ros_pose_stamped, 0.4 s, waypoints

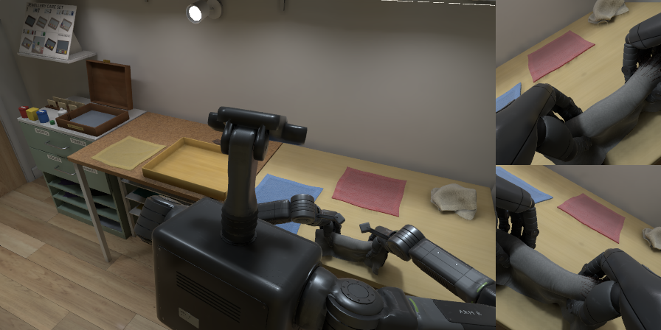R 502 -177 796, 2 27 -96, 97 23 8, 9, tips 15 32 124, 21 56 126, 4 56 125, -13 51 122, -27 53 109. L 495 -62 795, 6 -27 -96, -99 6 -8, 15, tips 15 -29 125, 21 -59 126, 4 -59 126, -13 -54 122, -28 -55 110. Base. Camera -337 -272 1602, 71 46 -54, 54 -84 -1
right_pose: {position: {x: 0.5020, y: -0.1773, z: 0.7955}, orientation: {x: -0.610, y: -0.781, z: -0.114, w: 0.078}}
right_gripper: {position: 0.0093}
right_thumb: {thumb_x: 0.0151, thumb_y: 0.0320, thumb_z: 0.1245}
right_index: {index_x: 0.0214, index_y: 0.0563, index_z: 0.1259}
right_middle: {middle_x: 0.0042, middle_y: 0.0562, middle_z: 0.1249}
right_ring: {ring_x: -0.0128, ring_y: 0.0512, ring_z: 0.1218}
right_little: {little_x: -0.0273, little_y: 0.0529, little_z: 0.1092}
left_pose: {position: {x: 0.4949, y: -0.0619, z: 0.7953}, orientation: {x: 0.676, y: -0.724, z: 0.120, w: 0.068}}
left_gripper: {position: 0.0148}
left_thumb: {thumb_x: 0.0152, thumb_y: -0.0292, thumb_z: 0.1251}
left_index: {index_x: 0.0209, index_y: -0.0590, index_z: 0.1258}
left_middle: {middle_x: 0.0037, middle_y: -0.0590, middle_z: 0.1260}
left_ring: {ring_x: -0.0126, ring_y: -0.0543, ring_z: 0.1223}
left_little: {little_x: -0.0278, little_y: -0.0545, little_z: 0.1095}
base: {forward: 0.0000, left: 0.0000, turn_left: 0.000}

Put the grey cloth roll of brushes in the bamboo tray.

right_pose: {position: {x: 0.5039, y: -0.1771, z: 0.8092}, orientation: {x: -0.607, y: -0.781, z: -0.129, w: 0.063}}
right_gripper: {position: 0.0078}
right_thumb: {thumb_x: 0.0151, thumb_y: 0.0348, thumb_z: 0.1237}
right_index: {index_x: 0.0214, index_y: 0.0554, index_z: 0.1257}
right_middle: {middle_x: 0.0041, middle_y: 0.0570, middle_z: 0.1249}
right_ring: {ring_x: -0.0126, ring_y: 0.0513, ring_z: 0.1219}
right_little: {little_x: -0.0272, little_y: 0.0537, little_z: 0.1092}
left_pose: {position: {x: 0.4964, y: -0.0609, z: 0.8102}, orientation: {x: 0.673, y: -0.726, z: 0.133, w: 0.052}}
left_gripper: {position: 0.0000}
left_thumb: {thumb_x: 0.0151, thumb_y: -0.0349, thumb_z: 0.1238}
left_index: {index_x: 0.0209, index_y: -0.0575, index_z: 0.1254}
left_middle: {middle_x: 0.0040, middle_y: -0.0579, middle_z: 0.1246}
left_ring: {ring_x: -0.0122, ring_y: -0.0530, ring_z: 0.1218}
left_little: {little_x: -0.0277, little_y: -0.0549, little_z: 0.1095}
base: {forward: 0.0004, left: -0.0003, turn_left: -0.001}
